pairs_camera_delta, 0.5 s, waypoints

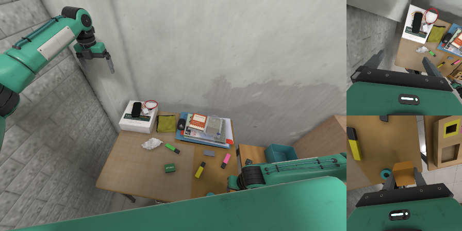R 294 360 684, -1 64 77, 97 20 -15, 49. L -349 -217 676, -1 63 78, 100 5 -3, 110. Base. Head -8 50. Camera 858, 0 -63 -77

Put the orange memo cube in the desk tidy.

R: position x=+124 y=+17 z=-14 rotation rx=+0.0 ry=-2.2 rz=-3.1 grip=-9 | L: position x=+0 y=+0 z=+0 | base forward=+0 left=+0 turn_left=+0.0
